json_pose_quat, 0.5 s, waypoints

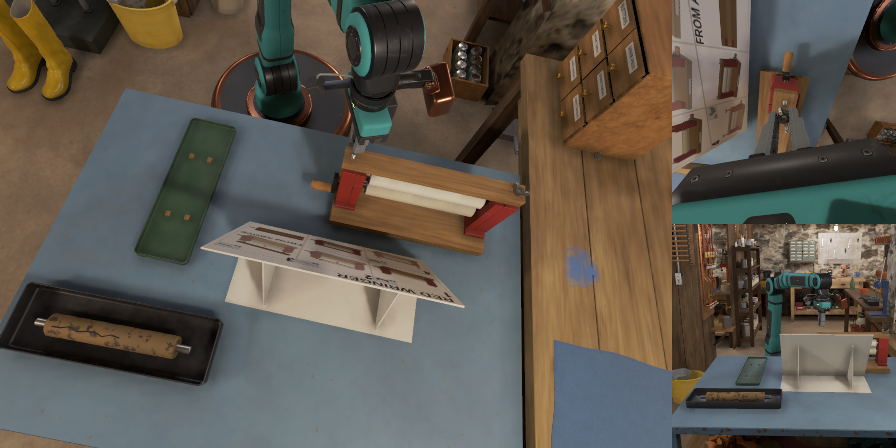R 571 344 253, 0 0 -100, -90 -44 0, 16. Camera 966 345 805, -38 0 -93, -25 96 10
{"arm": {"position": [0.571, 0.344, 0.253], "rotation": [0.002, -0.848, 0.531, 0.001], "gripper": 0.016}}

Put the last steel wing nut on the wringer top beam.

{"arm": {"position": [0.570, 0.344, 0.239], "rotation": [-0.001, -0.847, 0.531, -0.001], "gripper": 0.000}}
